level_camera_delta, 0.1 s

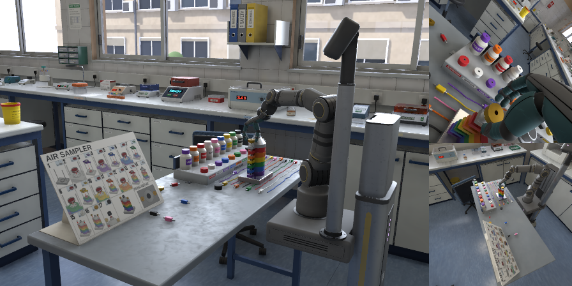R 167 404 1742, 0 100 -1, -77 1 64, 39, tips 13 14 105, 18 65 106, 4 65 105. Base. Camera 606, 0 24 97, 100 -1 0

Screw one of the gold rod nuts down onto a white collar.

R501500501501433500501t500500500i500500500m500500500 B500500500
